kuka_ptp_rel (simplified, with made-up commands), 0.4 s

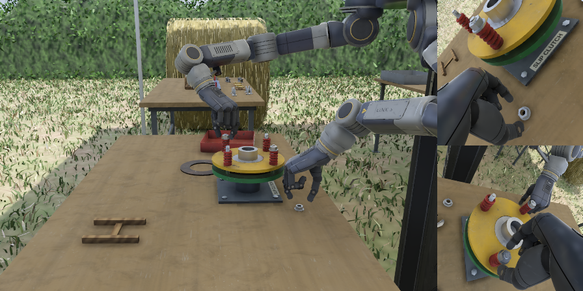R joints 13 79 -87 46 115 -98 -109, 503 -57 153, -1 0 -100, -80 60 0, 15, tips 14 26 124, 15 68 125, 6 43 74, -10 40 66, -21 39 59. L joints 75 58 -138 125 2 -58 64, 324 130 41, 0 0 -100, -94 34 0, 20, tips 15 -22 124, 15 -72 125, 6 -43 74, -10 -40 66, -22 -39 59. Torso joints 641. Base. Camera 552 992 424, -3 -96 -28, -100 3 -1

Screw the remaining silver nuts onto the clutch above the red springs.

R: PTP_REL {A1 -2.31, A2 0.16, A3 0.03, A4 -2.95, A5 -0.85, A6 -3.32, A7 -5.44}
R: GRIP(6.2)
R: SET_thumb({thumb_x 0.9, thumb_y 7.1, thumb_z 0.0})
R: SET_index({index_x 0.3, index_y -6.1, index_z -0.5})
L: PTP_REL {A1 -0.05, A2 -0.06, A3 0.01, A4 0.02, A5 -0.02, A6 -0.10, A7 0.00}
L: GRIP(19.8)
